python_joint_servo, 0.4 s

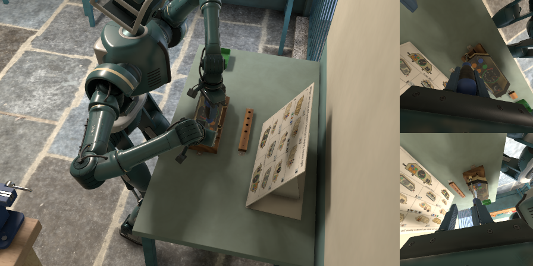R joints 78 75 -59 112 -53 82 -49, 383 -229 251, 0 67 -74, -100 1 1, 42. L joints 143 -11 -123 89 -27 64 113, 357 -96 225, -1 0 -100, -73 69 0, 29. Torso joints 380. Base. Camera 668 -1096 1256, -22 64 -74, 93 35 3
right.servo_j([1.366, 1.311, -1.033, 1.963, -0.922, 1.430, -0.851])
right.gripper.move(0.042)
left.servo_j([2.501, -0.186, -2.154, 1.558, -0.478, 1.111, 1.971])
left.gripper.move(0.029)
torso.move(0.380)
base.move(0.000, 0.000, 0.000)

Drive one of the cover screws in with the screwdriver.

right.servo_j([1.365, 1.309, -1.034, 1.961, -0.923, 1.430, -0.852])
left.servo_j([2.476, -0.185, -2.149, 1.563, -0.508, 1.100, 1.971])
left.gripper.move(0.000)
